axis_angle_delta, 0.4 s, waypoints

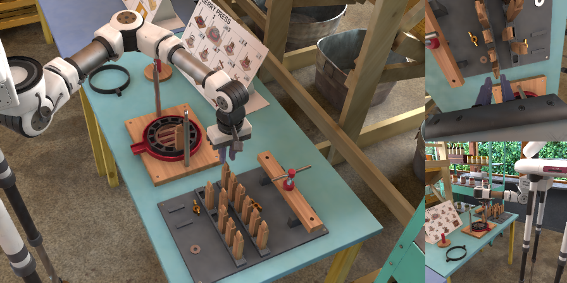R 707 -148 148, 0 0 -100, -100 0 0, 19. Base. Camera 276 -909 1135, 31 61 -73, 91 -42 3

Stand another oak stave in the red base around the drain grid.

position: 0.0 0.0 -3.7
